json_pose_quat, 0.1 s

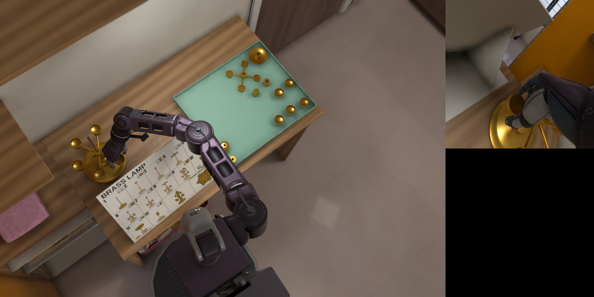R 520 60 141, 0 0 -100, -40 92 0, 33, tips 12 8 104, 12 71 105, 6 36 60, -8 34 52, -19 34 47. Base. Camera -15 79 1688, 23 -22 -95, -54 -84 6
{"arm": {"position": [0.520, 0.060, 0.141], "rotation": [0.000, -0.206, 0.979, 0.001], "gripper": 0.033, "thumb": [0.012, 0.008, 0.104], "index": [0.012, 0.071, 0.105], "middle": [0.006, 0.036, 0.060], "ring": [-0.008, 0.034, 0.052], "little": [-0.019, 0.034, 0.047]}, "base": [0.000, 0.000, 0.000]}

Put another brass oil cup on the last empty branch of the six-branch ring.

{"arm": {"position": [0.520, 0.053, 0.161], "rotation": [0.000, -0.195, 0.981, 0.001], "gripper": 0.034, "thumb": [0.012, 0.008, 0.105], "index": [0.012, 0.072, 0.105], "middle": [0.005, 0.036, 0.062], "ring": [-0.008, 0.034, 0.053], "little": [-0.017, 0.033, 0.049]}}
